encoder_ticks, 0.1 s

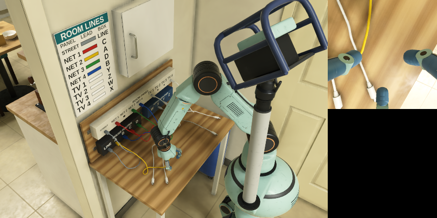R joints -34 32 119 151 -39 60, 341 163 85, -1 -31 -95, -100 1 1, 61, tips 0 -38 147, 33 19 147, -34 20 147. Torso joints 300. Base. Camera -186 913 1200, 46 -61 -64, -80 -60 -1
1665,2414,3397,3764,1606,2728,61,0,-38,147,33,19,147,-34,20,147,300,0,0,2048

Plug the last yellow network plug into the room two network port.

1656,2407,3384,3757,1560,2683,40,0,-25,147,22,12,147,-23,14,147,300,0,0,2048
